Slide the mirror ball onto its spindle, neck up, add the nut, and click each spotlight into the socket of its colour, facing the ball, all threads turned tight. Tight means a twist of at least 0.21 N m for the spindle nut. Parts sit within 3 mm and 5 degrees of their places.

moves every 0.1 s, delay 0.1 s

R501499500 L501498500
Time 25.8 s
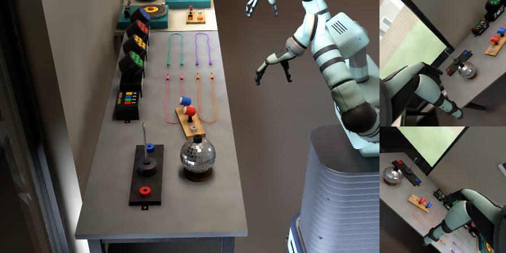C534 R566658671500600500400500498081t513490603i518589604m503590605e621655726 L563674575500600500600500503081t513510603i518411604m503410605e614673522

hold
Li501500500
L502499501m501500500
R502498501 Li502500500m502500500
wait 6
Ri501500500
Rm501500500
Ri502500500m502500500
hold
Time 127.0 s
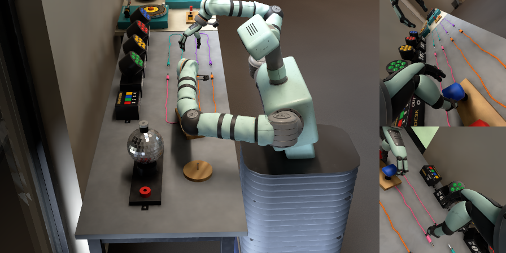C534 R499725743500600500404500472056t513505605i520574605m505574605e593694756 L492754687500600500525500403056t513495604i520426606m506426605e501724592

L501510499
L501505499
hold
hold
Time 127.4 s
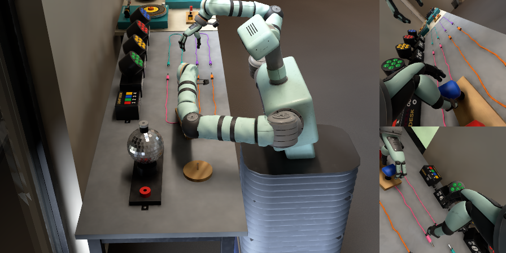C534 R499725744500600500404500472056t513505605i520574605m505574605e593694756 L492758687500600500525501403056t513495604i520426606m506426605e501727592

Lt500496500i500502500m500503500
Lt500494500i500504500m500505500
Lm500505500
Lt500495500i500504500m500505500
Lt500496500i500504500m500505500
Lt500496500i500504500m500505500
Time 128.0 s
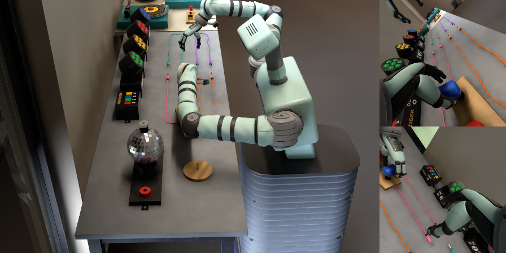C534 R499725744500600500404500472056t513505605i520574605m505574605e593694756 L492758687500600500525500403046t513489604i520430606m505431605e501727592

Lt500496500i500505500m500505500
Lt500496500i500506500m500505500
Lt500496500i500506500m500505500
Lt500499500i500506500m500505500
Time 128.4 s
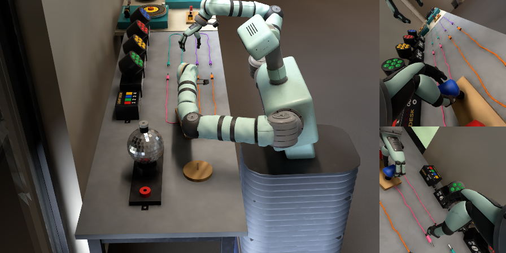C534 R499725744500600500404500472056t513505605i520574605m505574605e593694756 L492758687500600500525500403036t513485605i520435606m505437605e501727592

Lt500501500i500506500m500500499
Li500506500
Lm500499500
Lt501489498i499504498m500506499
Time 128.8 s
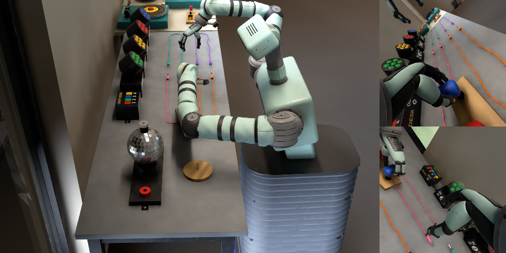C534 R499725744500600500404500472056t513505605i520574605m505574605e593694756 L492758687500600500525501403034t513487605i521442606m505439605e501727592

Lt502479496i498507498m500510498
Lt502472493i498511497m499513496
Lt502475493i498512497m499511496
L501495499t502475493i499513496m499513496
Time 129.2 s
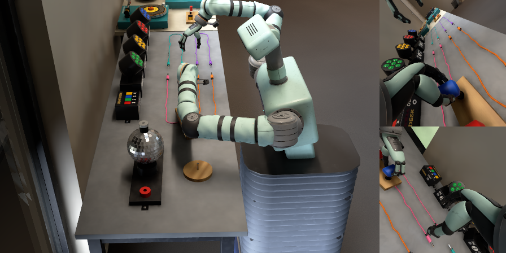C534 R499725743500600500404500472056t513505605i520574605m505574605e593694756 L492758687500600500525500403030t513484604i520443605m506441605e501727592

L501491499
L501483499
L502475499
L502466499
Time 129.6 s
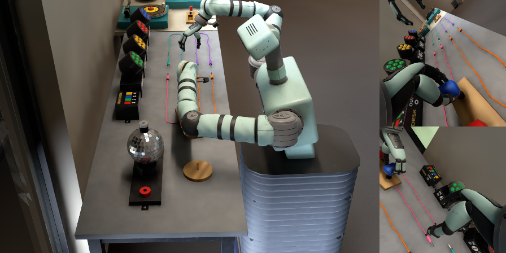C534 R499725744500600500404500472056t513505605i520574605m505574605e593694756 L492754687500600500525500403029t513484605i521444605m505441605e501725592

L501460497500499500500
L497459491500496500500
L493462483500491500500
L487475471500485500500
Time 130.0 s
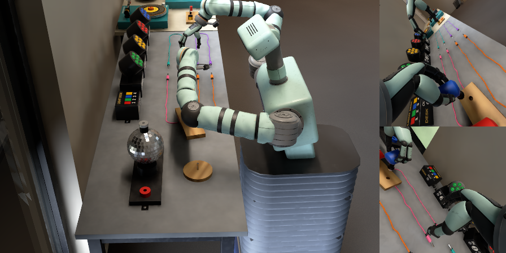C534 R499725744500600500404500472056t513505605i520574605m505574605e593694756 L491739685500600500528500404029t513484605i521444605m505441605e501714592

L481489460501479500500
L477498455501476500500
L477501454500475500500
L478502454500475500500
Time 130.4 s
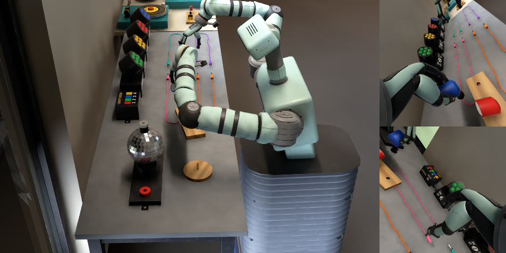C534 R499725743500600500404500472056t513505605i520574605m505574605e593694756 L483733670499600501554502416029t513484605i521444605m505441605e499708578

L478503454500475500500
L477503454500476500500
L477502455500476499500
L478503455499475499500
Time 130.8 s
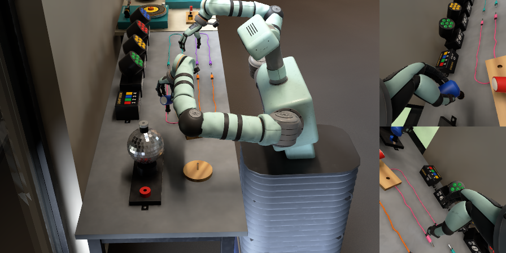C534 R499725744500600500404500472056t513505605i520574605m505574605e593694756 L473734650499600502582502442029t513484605i521444605m505441605e500705562

L477503454499475500500e505497479
L478502455500476500500
L479504456500476500500
L482510463500480500500
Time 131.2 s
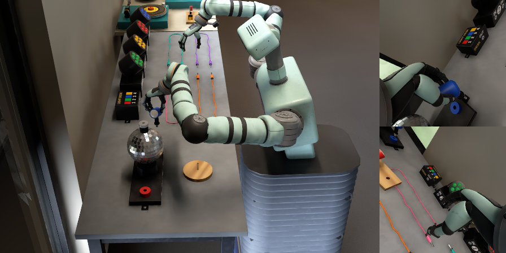C534 R499725744500600500404500472056t513505605i520574605m505574605e593693756 L463736630499600502597501476029t513484605i521444605m505441605e503702551

L487515473499485500500
L493518484499491500500
L497517493
L500513498500499501500
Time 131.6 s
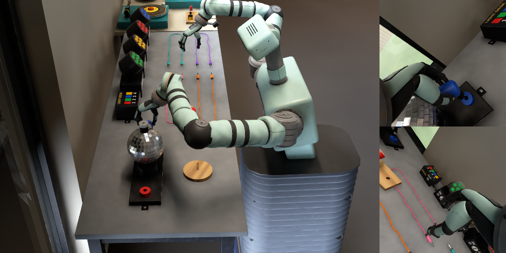C534 R499725743500600500404500472056t513505605i520574605m505574605e593694756 L456742618499600502600501499029t513484605i521444605m505441605e504704546

L501510499
hold
hold
hold
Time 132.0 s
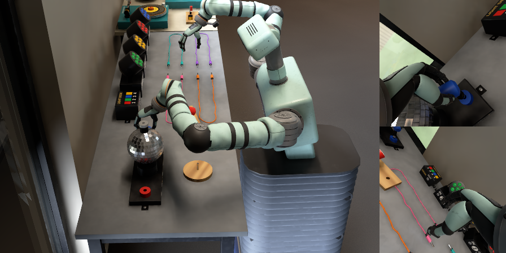C534 R499725743500600500404500472056t513505605i520574605m505574605e593694756 L456748617499600502600501501029t513484605i521444605m505441605e504707545

L502500500
L503501500
hold
L501500499t501475493i498511497m500513495
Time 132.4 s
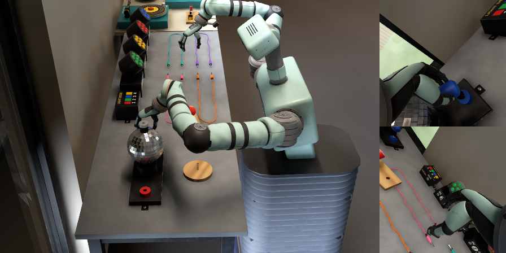C534 R499725744500600500404500472056t513505605i520574605m505574605e593693756 L456749618499600502600501501029t513484605i521444605m505441605e504707545

L501501499
L501502499
L501501499
L501501499
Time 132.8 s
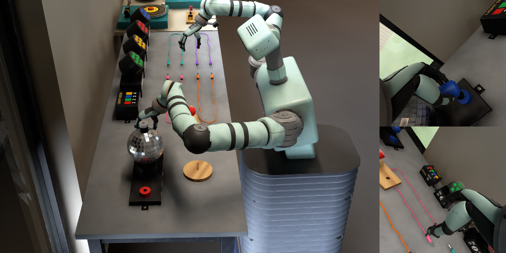C534 R499725743500600500404500472056t513505605i520574605m505574605e593693756 L456750618499600501600501501029t512484605i520444605m506441605e504707545

hold
hold
hold
L501500499501500499500t502472491i498513496m499514494
L500501498502501499500t502471491
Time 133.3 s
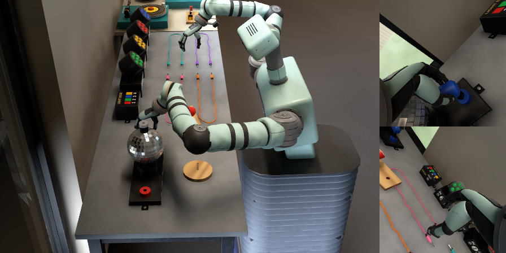C534 R499725743500600500404500472056t513505605i520574605m505574605e593693756 L456750618499600502600501501029t512484605i520444605m506441605e503708545

L500502497503501499500t503471490
L500503497503500499500
L501504498
L501504499
